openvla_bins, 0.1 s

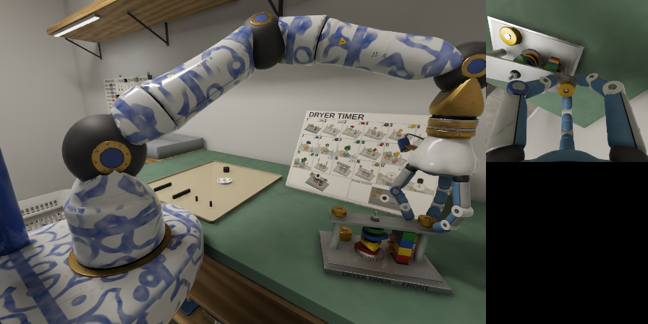R 337 100 406, 1 96 29, 89 13 -45, 35, tips 0 -26 146, 22 13 146, -22 13 146. Base. Camera 320, 0 -96 -29

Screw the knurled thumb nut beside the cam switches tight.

127 128 128 128 83 115 63 128 128 128 128 128 128 128 128 128 128 128 128
